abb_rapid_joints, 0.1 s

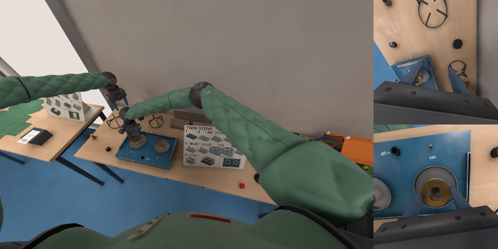R joints 78 -11 -114 64 -83 65 -96, 695 339 108, -14 3 -99, 16 99 0, 66. L joints 91 51 -110 85 92 -70 -101, 866 420 261, 0 -1 -100, 72 -70 1, 66. Torso joints 884. Base. Head -4 49. Camera 146 3 859, 65 -5 -76, -7 -100 1
T_ROB_R: MoveAbsJ [78.5,-10.8,-114.3,64.4,-82.6,65.4,-96.4], vmax, fine, tool0;
T_ROB_R: g_MoveTo 66.2;
T_ROB_L: MoveAbsJ [90.8,51.1,-110.2,84.8,92.1,-69.9,-100.8], vmax, fine, tool0;
T_ROB_L: g_MoveTo 66.0;
Set_torso [883.5];
Set_base [0.0,0.0,0.0];
Set_head [-3.9,48.6];

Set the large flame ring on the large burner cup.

T_ROB_R: MoveAbsJ [78.1,-10.9,-114.4,64.0,-82.7,65.2,-96.7], vmax, fine, tool0;
T_ROB_R: g_MoveTo 56.4;
